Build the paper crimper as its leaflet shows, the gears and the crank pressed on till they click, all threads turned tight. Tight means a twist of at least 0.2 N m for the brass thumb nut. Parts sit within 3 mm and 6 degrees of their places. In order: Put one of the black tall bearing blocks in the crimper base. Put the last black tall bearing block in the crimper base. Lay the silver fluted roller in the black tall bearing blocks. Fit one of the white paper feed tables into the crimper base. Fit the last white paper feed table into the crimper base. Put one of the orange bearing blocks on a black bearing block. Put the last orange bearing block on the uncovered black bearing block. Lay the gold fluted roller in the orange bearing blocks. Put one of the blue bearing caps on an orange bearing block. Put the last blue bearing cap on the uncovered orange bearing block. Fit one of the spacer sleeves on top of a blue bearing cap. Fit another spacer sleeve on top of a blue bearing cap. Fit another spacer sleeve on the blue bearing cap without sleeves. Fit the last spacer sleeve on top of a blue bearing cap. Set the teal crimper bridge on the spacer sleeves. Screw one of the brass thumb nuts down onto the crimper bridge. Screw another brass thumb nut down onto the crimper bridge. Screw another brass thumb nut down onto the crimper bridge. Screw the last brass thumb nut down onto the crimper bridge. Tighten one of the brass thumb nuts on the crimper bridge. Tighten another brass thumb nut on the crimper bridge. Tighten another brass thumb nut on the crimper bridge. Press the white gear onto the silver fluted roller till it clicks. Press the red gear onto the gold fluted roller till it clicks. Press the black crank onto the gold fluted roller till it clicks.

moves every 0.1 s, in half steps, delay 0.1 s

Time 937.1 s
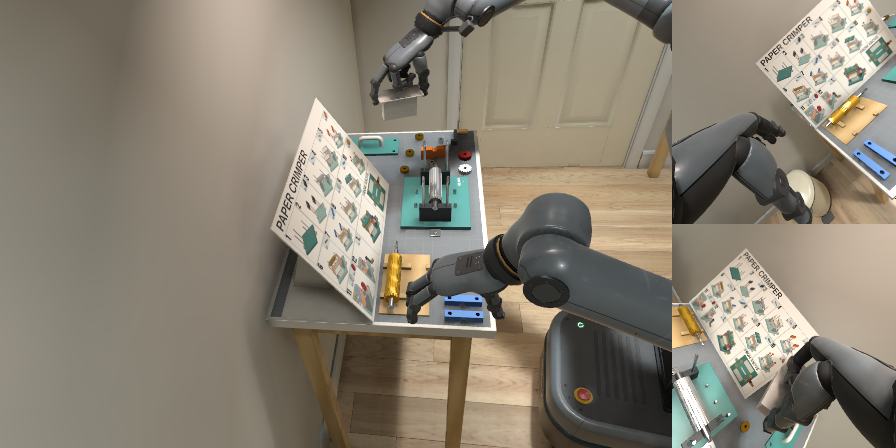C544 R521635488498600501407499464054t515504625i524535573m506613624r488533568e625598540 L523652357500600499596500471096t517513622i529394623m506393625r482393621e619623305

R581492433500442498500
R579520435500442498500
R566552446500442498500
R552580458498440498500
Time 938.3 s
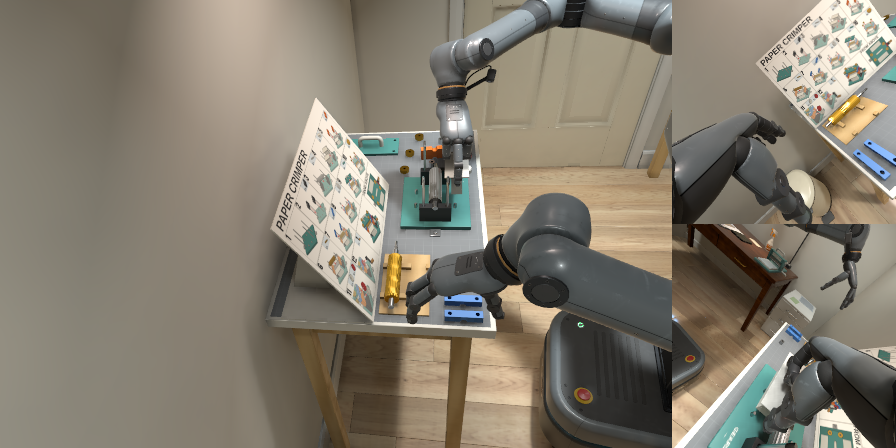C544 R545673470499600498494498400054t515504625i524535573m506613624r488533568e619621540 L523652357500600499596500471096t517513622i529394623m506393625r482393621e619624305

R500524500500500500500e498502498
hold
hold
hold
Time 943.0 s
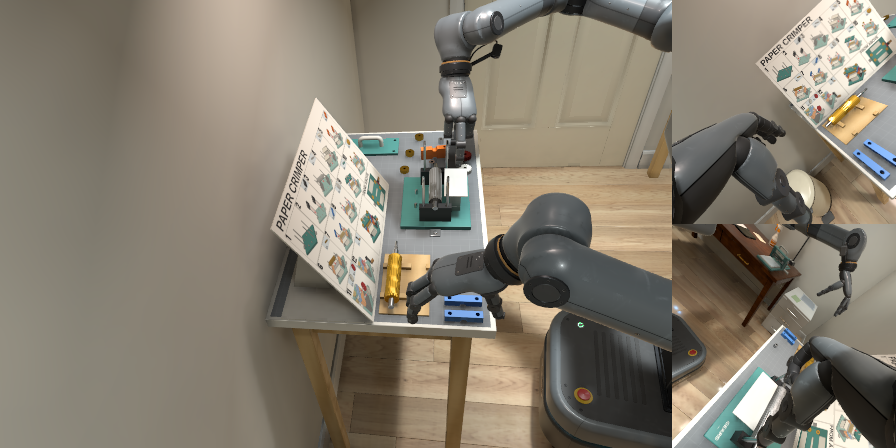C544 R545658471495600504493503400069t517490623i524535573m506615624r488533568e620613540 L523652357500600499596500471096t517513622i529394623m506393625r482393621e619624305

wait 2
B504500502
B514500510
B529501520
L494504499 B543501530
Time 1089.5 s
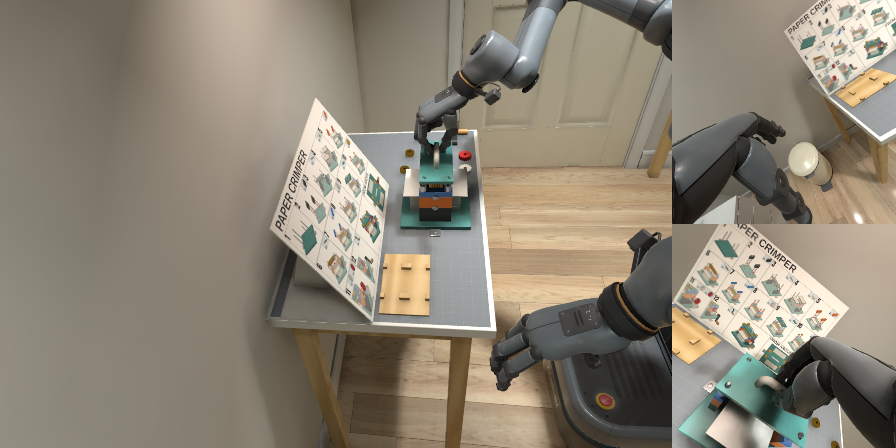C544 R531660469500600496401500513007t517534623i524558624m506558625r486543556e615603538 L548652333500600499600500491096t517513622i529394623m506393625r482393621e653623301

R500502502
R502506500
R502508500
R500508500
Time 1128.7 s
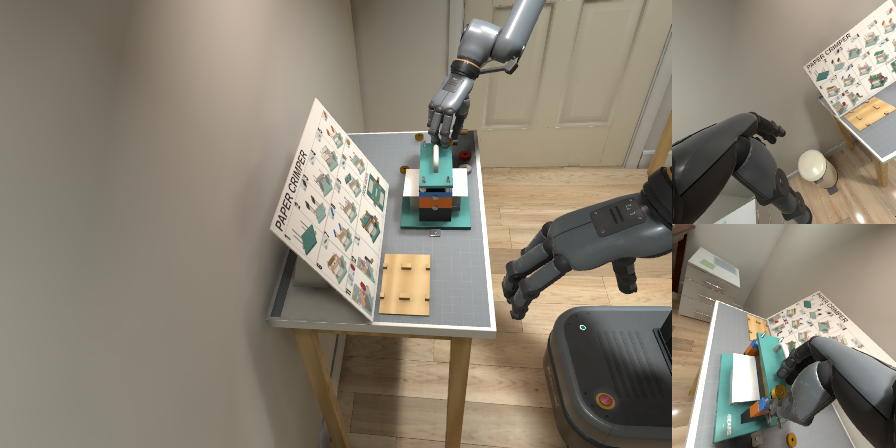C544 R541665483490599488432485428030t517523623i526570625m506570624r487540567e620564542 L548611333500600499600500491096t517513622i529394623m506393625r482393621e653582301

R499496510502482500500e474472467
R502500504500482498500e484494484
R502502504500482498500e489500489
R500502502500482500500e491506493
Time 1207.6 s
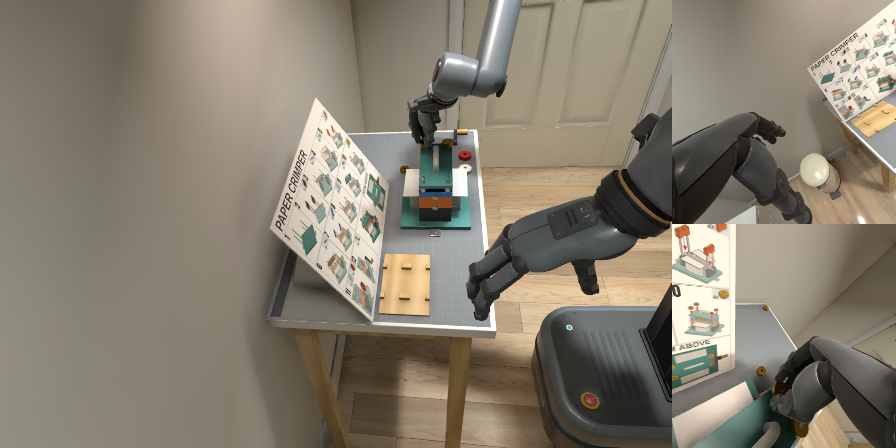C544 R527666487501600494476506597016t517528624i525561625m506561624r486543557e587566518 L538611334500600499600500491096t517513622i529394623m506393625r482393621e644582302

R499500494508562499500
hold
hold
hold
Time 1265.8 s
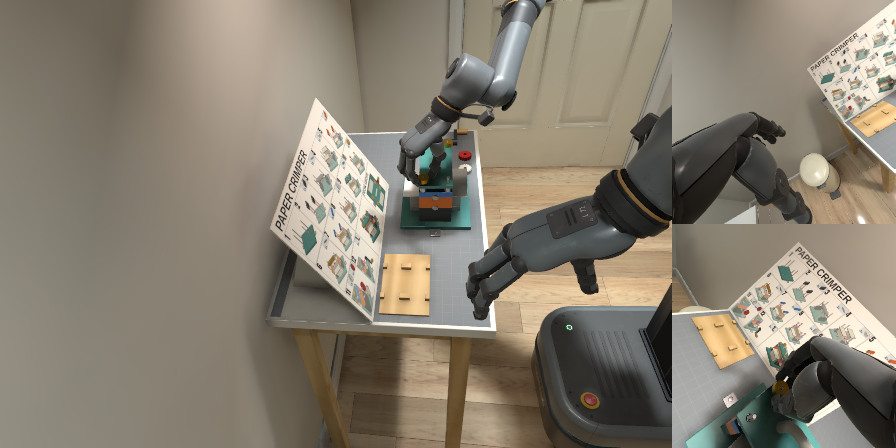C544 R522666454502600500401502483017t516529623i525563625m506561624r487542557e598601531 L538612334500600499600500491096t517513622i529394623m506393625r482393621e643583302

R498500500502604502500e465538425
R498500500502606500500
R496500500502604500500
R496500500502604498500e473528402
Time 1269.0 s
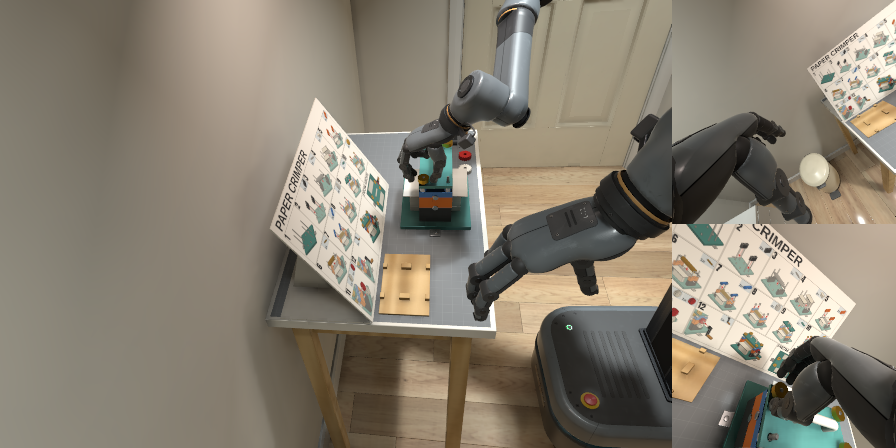C544 R522666454500600501404500529030t516524624i526570625m506570625r487540566e591597523 L538612333500600500600500491096t517513622i529394623m506393625r482393621e644583302

R498496500501402490500
R496492498502410486500e497440506
R496492498506416481500e480434482
R496492496506420485500e475442473
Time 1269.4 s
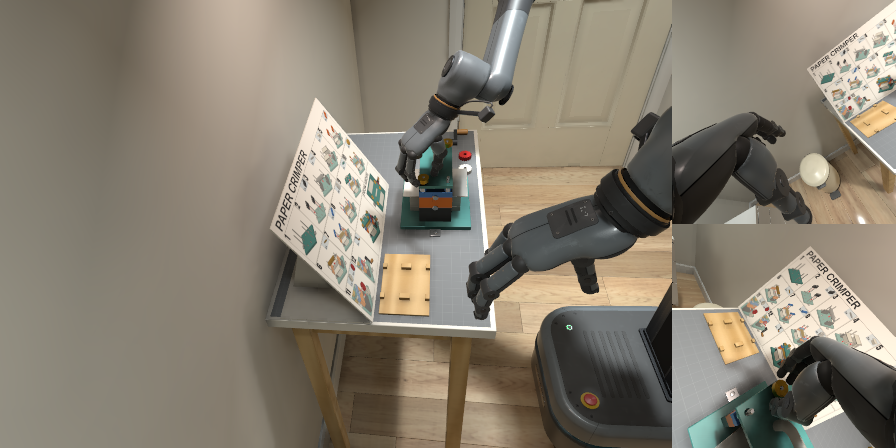C544 R523665454506600505409508458030t516524624i526570625m506570625r487540566e594586530 L538611334500600499600500491096t517513622i529394623m506393625r482393621e643583302

R498496496501422494500e481466476 Le500500502
R500498500498422500500
R502498502492420505500e498544496
R502502502485420506500e506582501
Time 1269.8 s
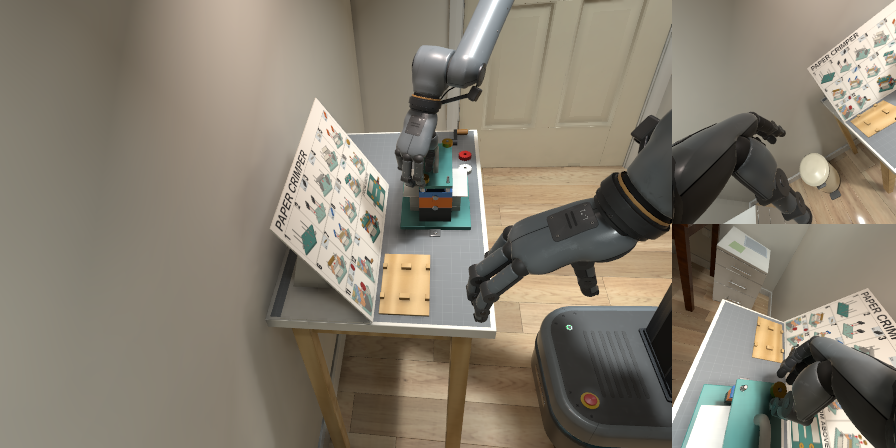C544 R522664453506599511455513412030t516524624i526570625m506570625r487540566e591582526 L538612333500600499600500491096t517513622i529394623m506393625r482393621e644582302

R503508506482416504500e500592484
R501510506486406502500
R500510502490418499500
R500506498496456498500
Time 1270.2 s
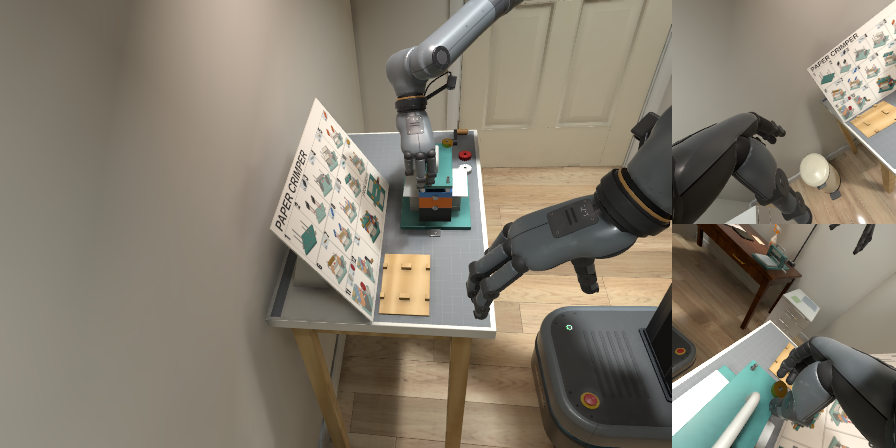C544 R522666454500600502509502400030t516524624i526570625m506570625r487540566e590595522 L538611334500600499600500491096t517513622i529394623m506393625r482393621e644582302

R500500500500486500500
hold
hold
Rt500505500i500495500m500494500
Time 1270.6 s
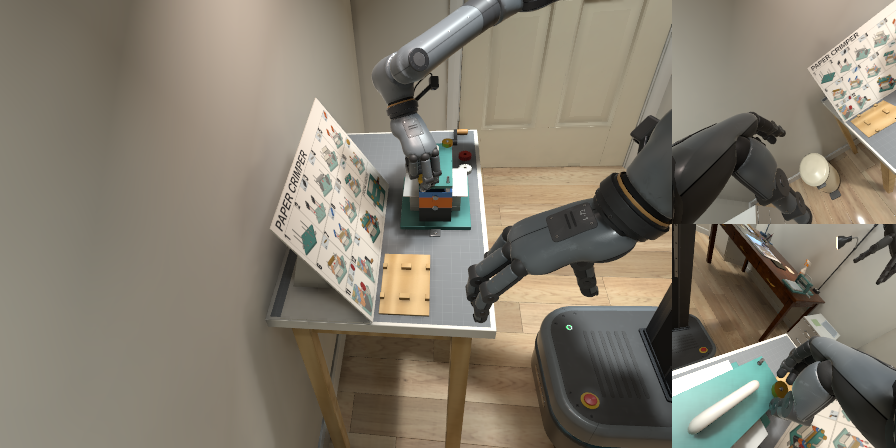C544 R522666454500600500529500404030t516524624i526570625m506570625r487540566e587597516 L538612333500600500600500491096t517513622i529394623m506393625r482393621e644582302

hold
Rt500505500m500494500
Rt500504500i500495500m500494500
Rt500499500i500495500m500494500
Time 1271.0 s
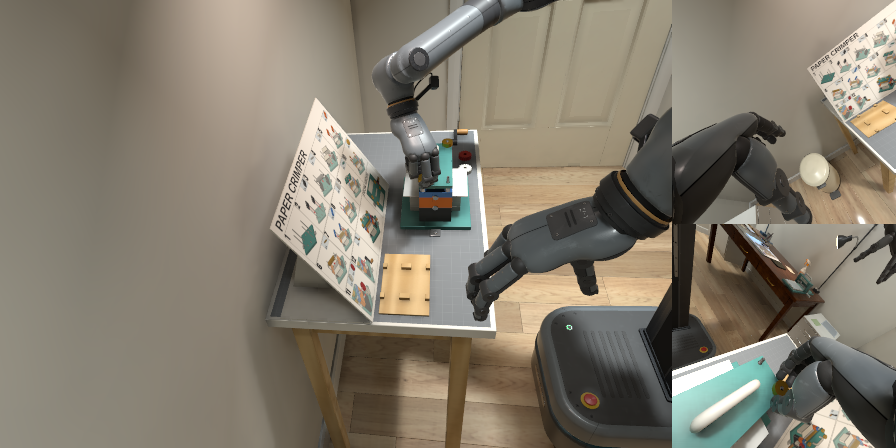C544 R522666454500600500528500404021t517528624i525566625m506565625r487540566e587597516 L538612333500600499600500491096t517513622i529394623m506393625r482393621e644582302

Ri500497500m500499500
Rt501505499m500497498
Rt501512497i500497498m500496497r500500497
Rt501514496i500496498m500495497
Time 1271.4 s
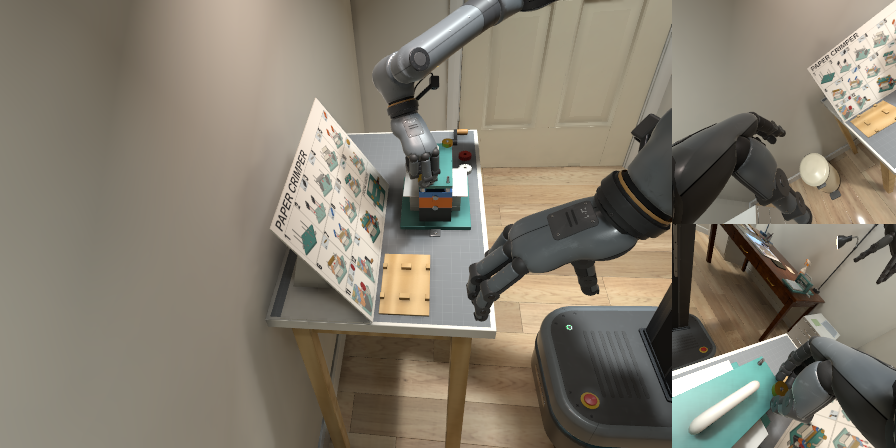C544 R523666454500600500529500404020t516527624i525564625m506563625r487540566e587597516 L538612333500600499600500491096t517513622i529394623m506393625r482393621e644582302

Rt501510498i500497499r500500497
R502500500502520500500i500496499m500495498r500500497
R502500500504560500500r500500497
R502500502506586499500e536472568
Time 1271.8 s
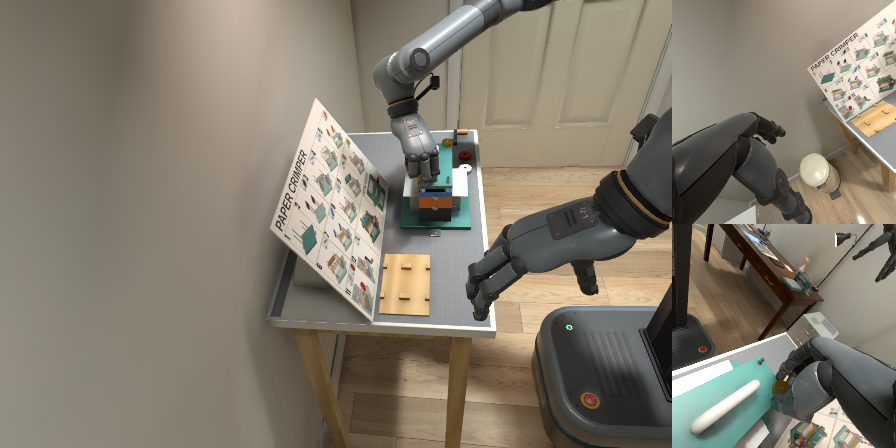C544 R522666454500600501523501403017t516529623i525564625m506563624r487540563e588597518 L538612333500600499600500491096t517513622i529394623m506393625r482393621e644582302

R502500502508588499500t502511497i500495498r500500497
R500500500508582499500t502512497i500494499m500493498
R500500500506580499500i499493498r500501497
R500500500502580500500e517496522
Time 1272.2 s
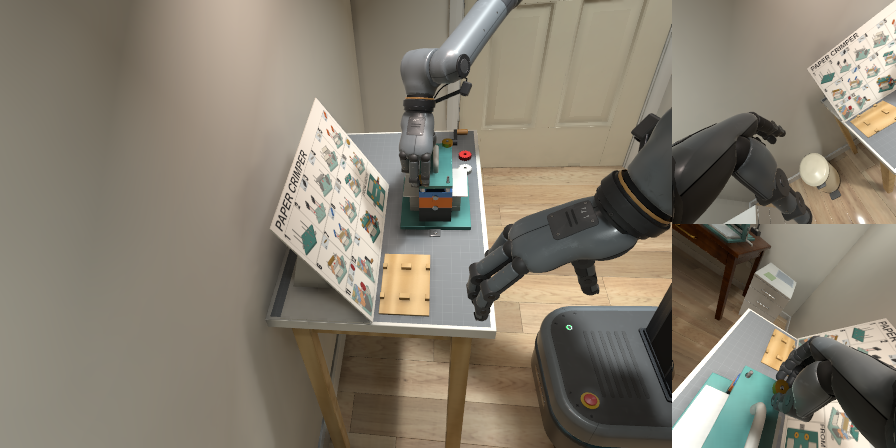C544 R522666454504600506455507411017t517530623i525564625m506563625r487540559e594589530 L538612333500600499600500491096t517513622i529394623m506393625r482393621e644582302

R500500500498582502500
R502500500497586506500r500501499
R502500502495590509500
R500500500497594508500
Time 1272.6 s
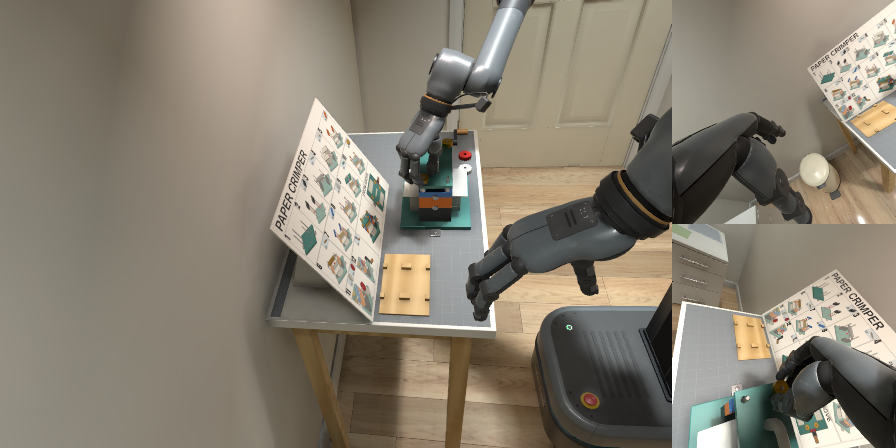C544 R522666454504600502412505453017t517530624i525564624m506563625r487542557e598597533 L538612334500600499600500491096t517513622i529394623m506393625r482393621e644582302

R500500500499600508500
R498500500501604506500
R496500500502606502500e468542429
R496500500502606500500
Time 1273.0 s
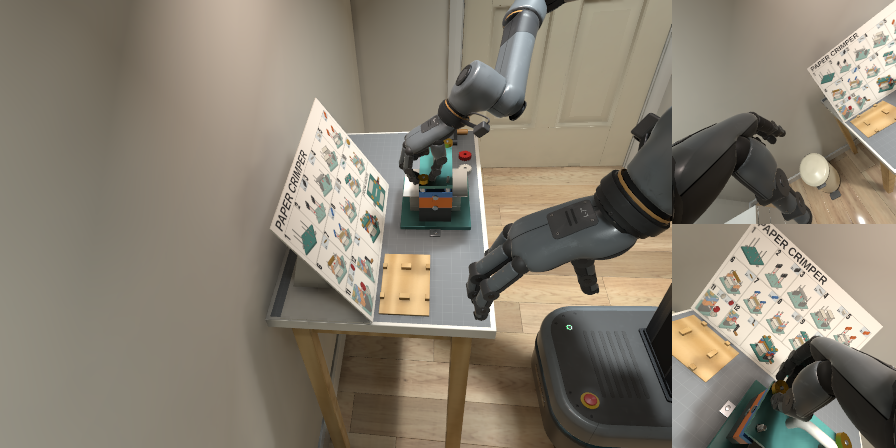C544 R522666454500600499401500516017t517530624i525564624m506562625r487542557e596606527 L538611334500600499600500491096t517513622i529394623m506393625r482393621e643582302

R496500502502604500500e466532409
R496498502502604500500
R496498502502604500500
R498500502502606498500i500496499m500495498r500501499e475502404
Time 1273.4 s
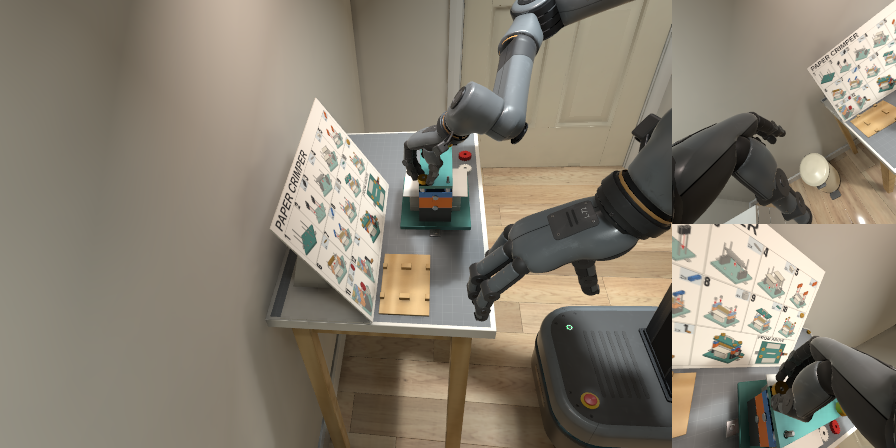C544 R522666454500600499440501580017t516529624i525563624m506562625r487542557e590613509 L538612333500600499600500491096t517513622i529394623m506393625r482393621e644582302

R500500502502600498500e461452422
R498498502504566500500e469448453
hold
R498498504502506498500
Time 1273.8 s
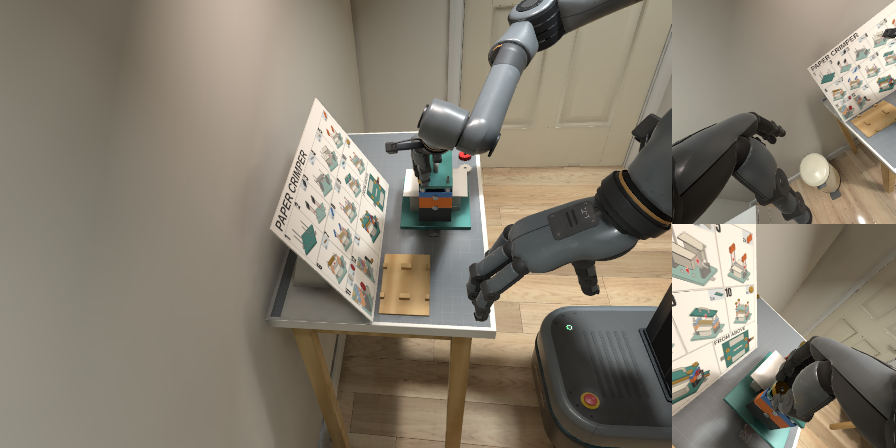C544 R522667454499600500502500600017t516529624i525563624m506562625r486543556e584608493 L538612333500600499600500491096t517513622i529394623m506393625r482393621e644582302

hold
hold
R498500502500500500500t502511497i500497499m500495498
Rt501504499i500499500m500498499
Rt500499500i500501500m500501500
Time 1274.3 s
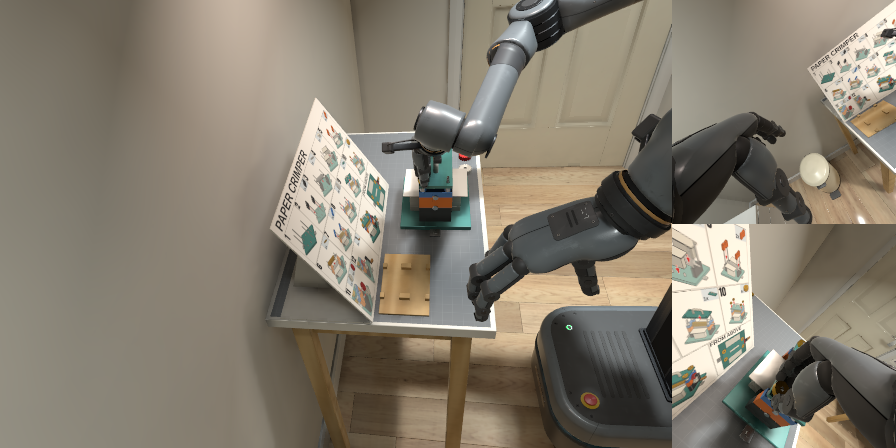C544 R522667454500600500504500600017t516529624i525563624m506562625r486543556e584608493 L538612333500600499600500491096t517513622i529394623m506393625r482393621e644582302

Rt500499500i500501500m500501500
Rt500498500i500502500m500502500
Rt500498500i500503500m500503500
Rt501496500i501505500m500506500r500500501
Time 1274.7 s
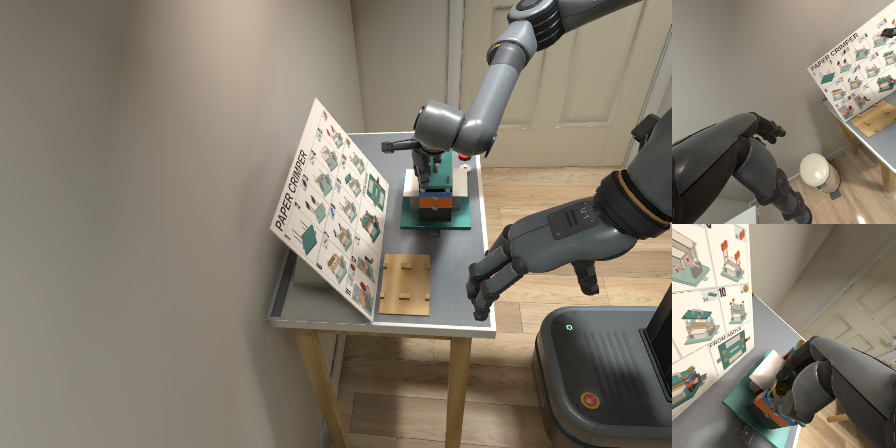C544 R522667454500600500504500600022t515526624i525565624m506564625r486543556e584608493 L538612333500600499600500491096t517513622i529394623m506393625r482393621e644582302

Rt501496500m500506500r500499505
Rt501498500r500497506
Rr500498507
R502498500500496500500t500501500r500499505
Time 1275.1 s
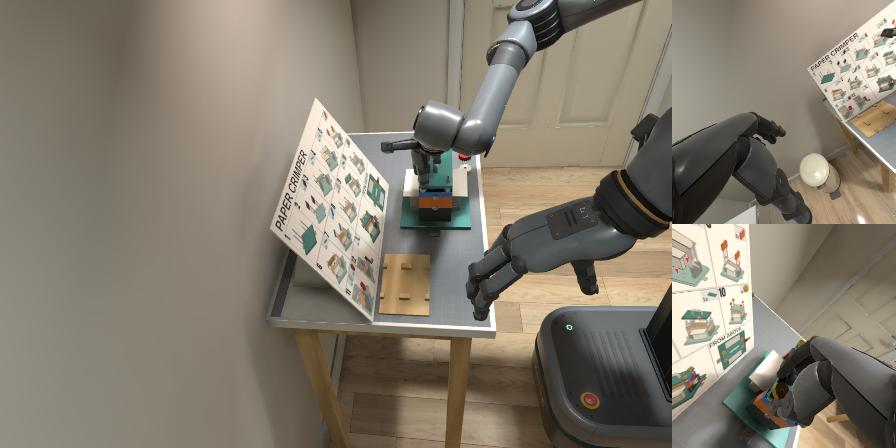C544 R522667454500600500504500600030t516522624i526569624m506570625r487542560e584608493 L538612334500600499600500491096t517513622i529394623m506393625r482393621e644582302

R500496500500462500500r500500504
R500496500500420500500r500500503e504476568
R502496502500400500500
R502498502500398500500
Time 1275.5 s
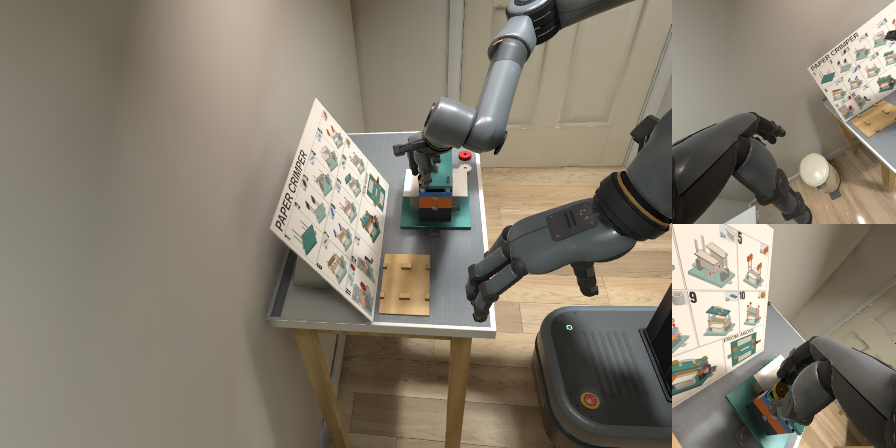C544 R522666454500600500466500594030t516523624i526569624m506570625r487540566e585604505 L538612333500600500600500491096t517513622i529394623m506393625r482393621e644582302

R502500500500398498500i500501501
R502500498500398498500e527464583
R502500498498398500500
R502500500498396500500e537462574
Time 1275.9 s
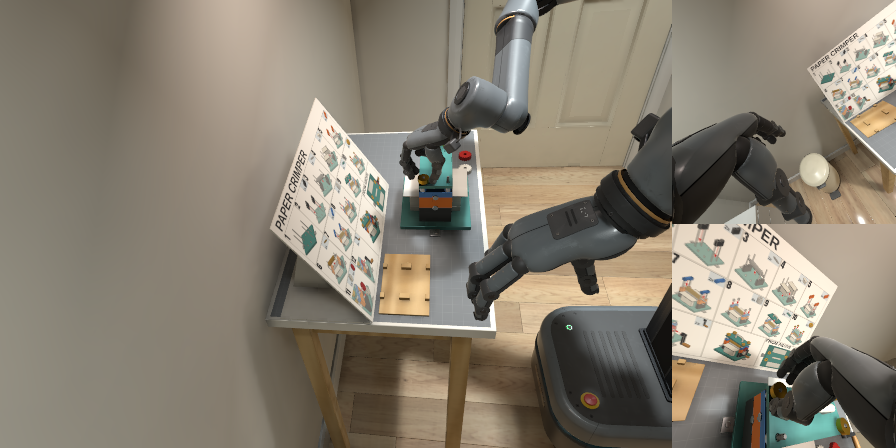C544 R522666454500600501410500544030t516523624i526570625m506570625r487540567e590597522 L538612333500600499600500491096t517513622i529394623m506393625r482393621e644582302

R502498502498396496500
R500496502499398490500
R496494498502406486500e501446512
R494494499506416483500
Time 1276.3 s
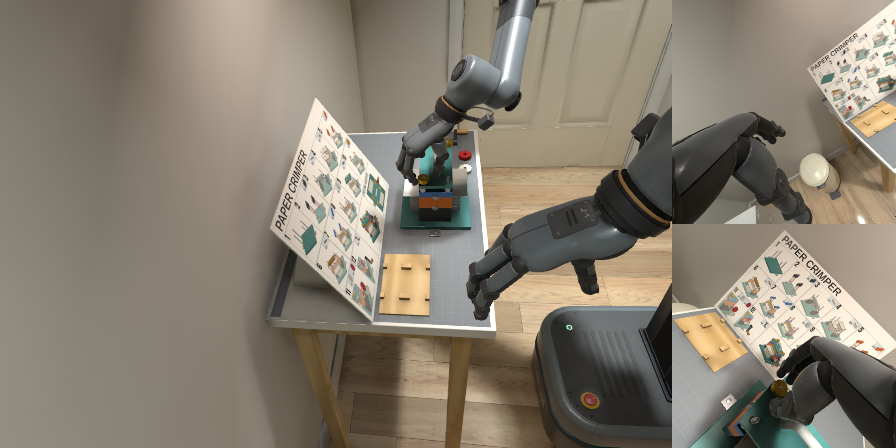C544 R523666454503600502403504478030t516523624i526570625m506570625r487540567e595590531 L538611334500600499600500491096t517513622i529394623m506393625r482393621e644582302

R494492497506422485500
R498494496503422492500
R500496500502420498500e483478478 Le500500502
R502498502494420503500
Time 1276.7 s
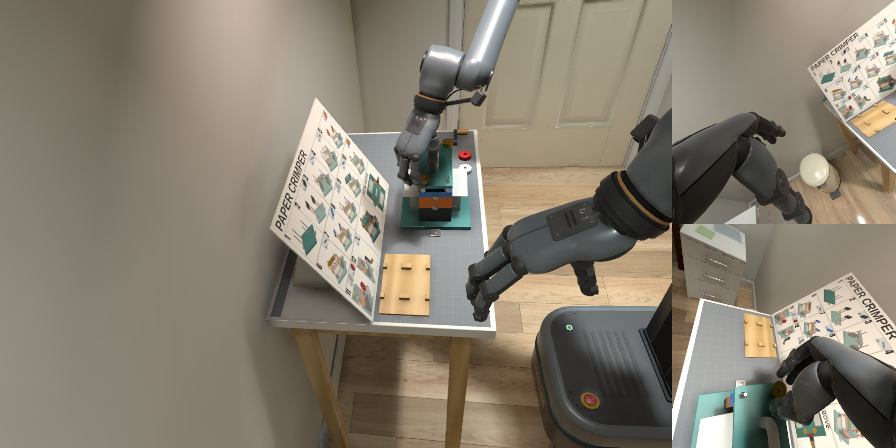C544 R522664454510599510433514427030t516523624i526570625m506570625r487540567e592580527 L538612333500600499600500491096t517513622i529394623m506393625r482393621e644582302

R504502502487422506500e502564500
R504506504482422504500e508598497 Le498504502
R501512508486412502500
R501512506488408499500
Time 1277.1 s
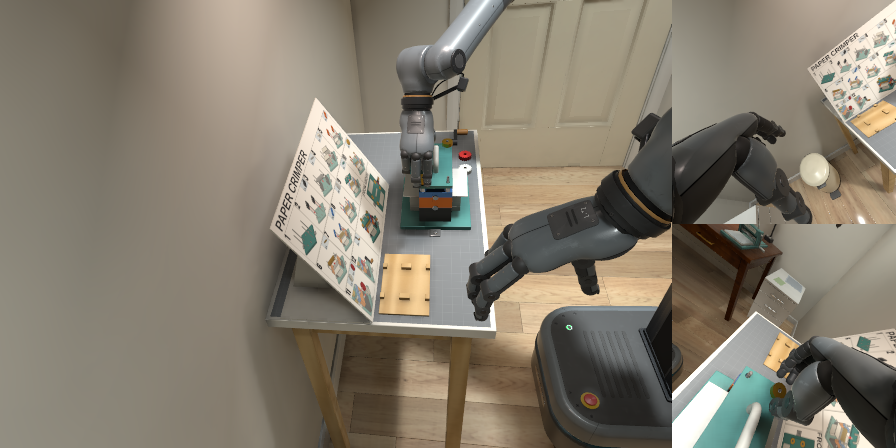C544 R523665454501600505485506401030t516523624i526570625m506570625r487540567e591590526 L538611333500600499600500491096t517513622i529394623m506393625r482393621e644582302

R500504498492440499500
R502502498498478500500
hold
hold
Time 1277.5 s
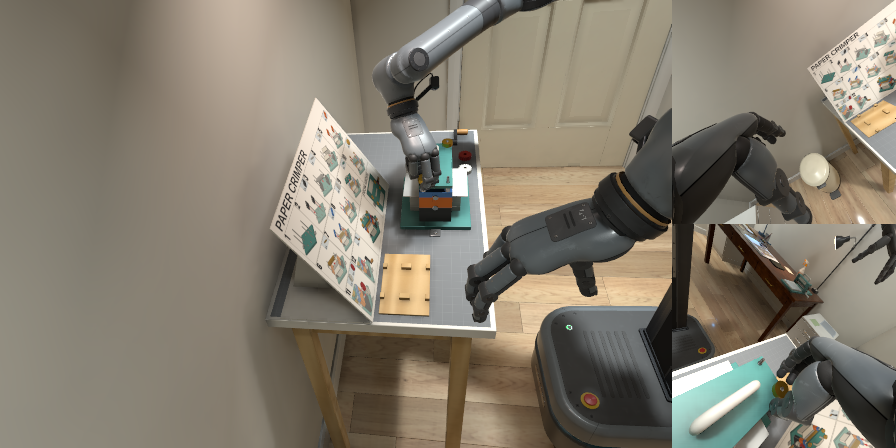C544 R523666454500600499528499404030t516523624i526570625m506570625r487540567e588597517 L538612333500600500600500491096t517513622i529394623m506393625r482393621e644583302

R500500502
hold
Rt500506500i499493500m500494500
hold
